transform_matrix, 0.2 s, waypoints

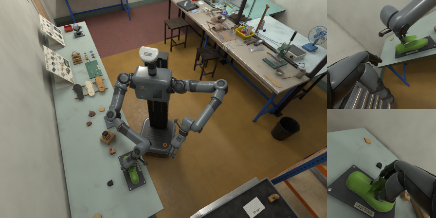R 654 -55 907, -2 -2 -100, 58 -82 0, 41, tips 16 17 124, 26 74 125, 6 75 125, -13 42 57. L 504 232 1014, 16 -7 -98, -89 42 -17, 96, tips 17 13 122, 29 -106 123, 6 -107 125, -18 -107 121. Base. Camera 1005 245 2168, -58 -10 -81, -17 99 0
right matrix: 0.816 0.578 -0.018 0.654 0.577 -0.816 -0.017 -0.055 -0.025 0.004 -1.000 0.907; gripper: 0.041; thumb: 0.016 0.017 0.124; index: 0.026 0.074 0.125; middle: 0.006 0.075 0.125; ring: -0.013 0.042 0.057
left matrix: -0.427 -0.890 0.158 0.504 -0.904 0.422 -0.070 0.232 -0.004 -0.173 -0.985 1.014; gripper: 0.096; thumb: 0.017 0.013 0.122; index: 0.029 -0.106 0.123; middle: 0.006 -0.107 0.125; ring: -0.018 -0.107 0.121
base: 0.000 0.000 0.000

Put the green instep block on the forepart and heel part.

right matrix: 0.825 0.563 -0.038 0.655 0.563 -0.826 -0.030 -0.054 -0.048 0.004 -0.999 0.905; gripper: 0.027; thumb: 0.018 0.035 0.121; index: 0.025 0.065 0.123; middle: 0.006 0.066 0.122
